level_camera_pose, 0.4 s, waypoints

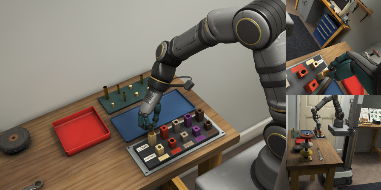R -38 754 706, 1 100 -3, -71 -1 -70, 6, tips 13 28 105, 20 47 106, 6 48 105. Base. Camera 1673, -6 67 74, 100 8 0
R490688426501600497429499430006t500500500i500500500m500500500 B500500500

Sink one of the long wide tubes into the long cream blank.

R490694427501600498429499430000t501506499i499496499m500498499
